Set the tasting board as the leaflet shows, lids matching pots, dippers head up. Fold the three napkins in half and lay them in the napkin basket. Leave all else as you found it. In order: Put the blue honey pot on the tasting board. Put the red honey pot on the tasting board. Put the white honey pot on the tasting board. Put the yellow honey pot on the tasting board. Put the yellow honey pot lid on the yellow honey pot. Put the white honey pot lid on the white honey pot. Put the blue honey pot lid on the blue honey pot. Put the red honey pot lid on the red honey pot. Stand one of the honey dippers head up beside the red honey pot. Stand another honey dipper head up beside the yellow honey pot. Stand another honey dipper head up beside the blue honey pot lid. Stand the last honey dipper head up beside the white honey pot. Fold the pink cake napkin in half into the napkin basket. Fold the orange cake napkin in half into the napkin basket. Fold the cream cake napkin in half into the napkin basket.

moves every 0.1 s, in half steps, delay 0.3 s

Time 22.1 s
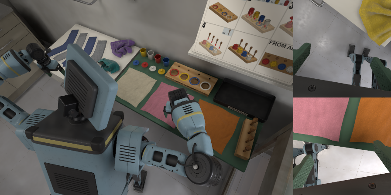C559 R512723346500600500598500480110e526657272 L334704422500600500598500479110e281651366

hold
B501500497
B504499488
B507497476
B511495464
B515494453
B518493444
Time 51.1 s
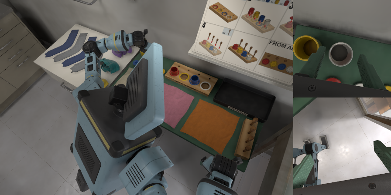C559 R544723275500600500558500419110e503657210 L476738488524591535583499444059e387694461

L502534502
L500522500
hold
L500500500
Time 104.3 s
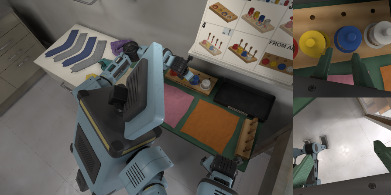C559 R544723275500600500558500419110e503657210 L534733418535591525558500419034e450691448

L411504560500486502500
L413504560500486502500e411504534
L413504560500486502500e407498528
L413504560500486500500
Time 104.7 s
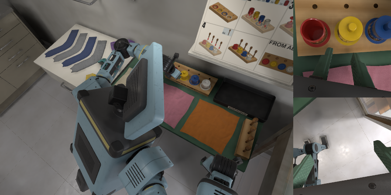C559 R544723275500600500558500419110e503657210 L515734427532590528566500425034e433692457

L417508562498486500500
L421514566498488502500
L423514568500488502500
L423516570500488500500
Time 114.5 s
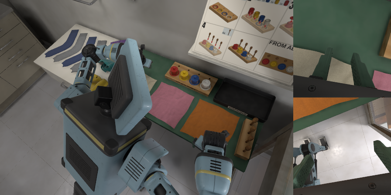C559 R539723302500600499578499437110e517657229 L464733450519591538590500456035e380692448

B496501512
hold
hold
hold
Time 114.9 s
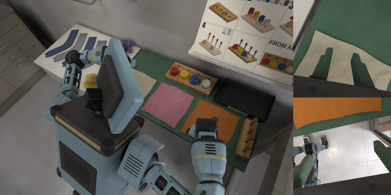C559 R535723311501600500584499445110e521657237 L446733451516591539593499464035e363692441

hold
hold
L500500500
hold
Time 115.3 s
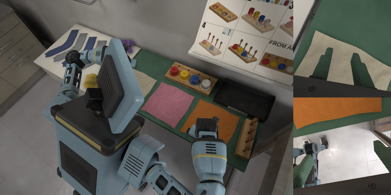C559 R535723311500600500584500445110e521657236 L447733451515591539593500464035e364692442

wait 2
R506500500502502498500
R514500498504504494500
R522500494506506492500
R530500491510506488500e484510478
R538498489512508484500e481516472
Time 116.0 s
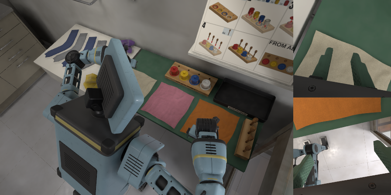C559 R537724311502600501583499444110e520657236 L447733451515591539593500464035e364692442

R544498487514512482500e477518468
R550498483516512480500e473522467
R554498481518512478500e469526463
R556498477520514478500e467530461
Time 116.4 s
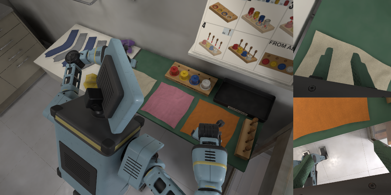C559 R545723308513599509579495438110e516659230 L447733451515591539593500464035e364692442

R555498475522514478500e465538461
R553498475522514478500e467544461
R549500475522512478500e467548463
R545502475522512478500e467550465
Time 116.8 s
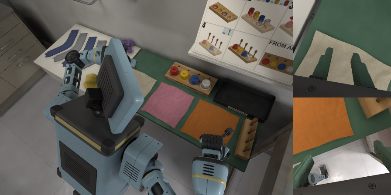C559 R556723304530593521571493430110e509666222 L447733451515591539593500464035e364692442

R542506477522510480500e469552471
R536506481520508482500e473554475
R530508483518508484500e478552480
R524508488516506486500e480550482
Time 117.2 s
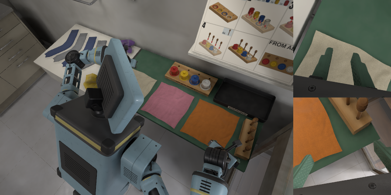C559 R566723299547582533564494423110e502677215 L447733451515591539593500464035e364692442

R520508492514504488500e482544484
R516508496514502490500e486540490
R512508498510502492500e490534492
R506506498506502494500e494526496
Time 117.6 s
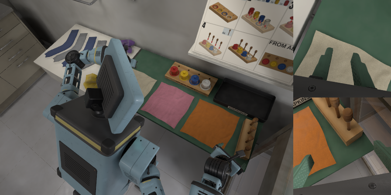C559 R572725296556572540560498420110e498688211 L447733451515591539593500464035e364692442

R502502500504502498500
R502500500
hold
hold
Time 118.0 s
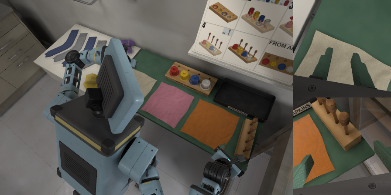C559 R574726296560567543559500419110e496693210 L447733451515591539593500464035e364692442

hold
R506506502500500500488
R516512506500500500466
R526518511
R532522513500500500468
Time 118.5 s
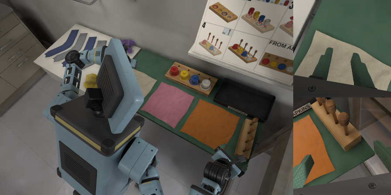C559 R574726296560567543559500419109e497693210 L447733451515591539593500464035e364692442

R532524513
R532524511500500500477
R530522511
R526520509500500498489e524512512
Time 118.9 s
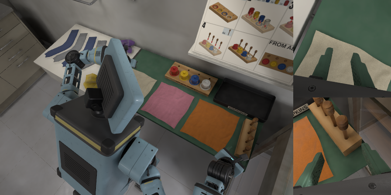C559 R580730298560567543559500419056e503694212 L447733451515591539593500464035e364692442

R520514508
R514510506500500500500
R508504504
hold
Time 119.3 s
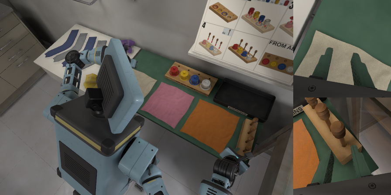C559 R586735300560567544559500419030e509695214 L447733451515591539593500464035e364692442

hold
hold
R510510506
R518518514
R522518518
